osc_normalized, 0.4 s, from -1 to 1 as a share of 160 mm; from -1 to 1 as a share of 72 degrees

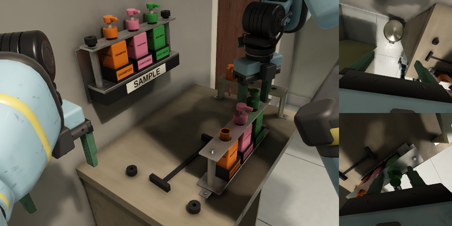R 390 -154 932, 0 1 -100, -41 -91 -1, 63. L 518 322 978, 0 0 -100, 0 -100 0, 110. Base. Camera 162 465 1309, 54 -65 -54, -79 -61 -6

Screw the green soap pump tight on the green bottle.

[0.000, 0.000, 0.000, 0.000, 0.000, 0.605, -0.15, 0.000, 0.000, 0.000, 0.000, 0.000, 0.000, -1.00, 0.000, 0.000, 0.000]
